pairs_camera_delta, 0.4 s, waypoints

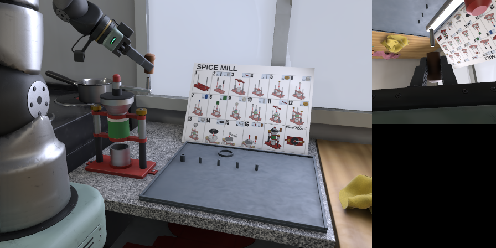R -99 -151 835, 75 54 38, -23 -34 91, 21. Camera 414, 1 -95 -30

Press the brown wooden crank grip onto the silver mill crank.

position x=-1 y=+6 z=+2 rotation rx=-0.6 ry=+0.2 rz=-0.6 grip=-21
